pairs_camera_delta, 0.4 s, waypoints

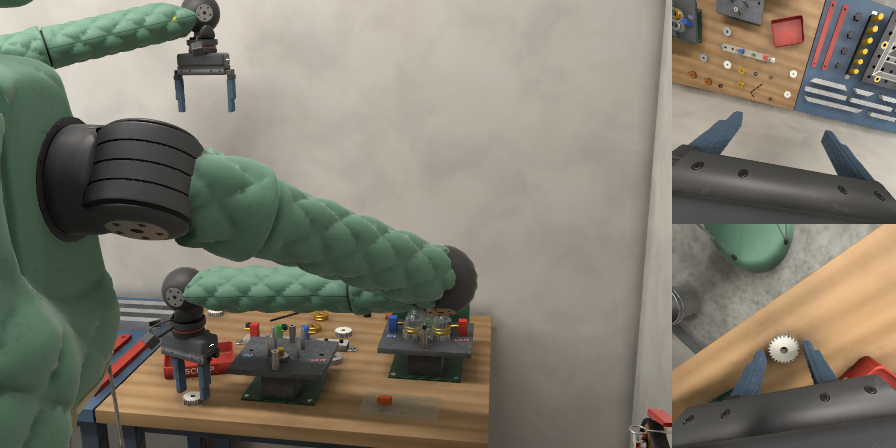R -283 327 1496, 2 97 26, -85 -11 51, 51. L -299 -271 1748, 2 97 26, -98 -3 19, 110. Base. Camera 718, -3 -97 -26

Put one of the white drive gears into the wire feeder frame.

R: position x=+0 y=+11 z=+3 rotation rx=+0.1 ry=-0.1 rz=+0.0 | L: position x=+0 y=+0 z=+0 | base forward=+0 left=+0 turn_left=+0.0
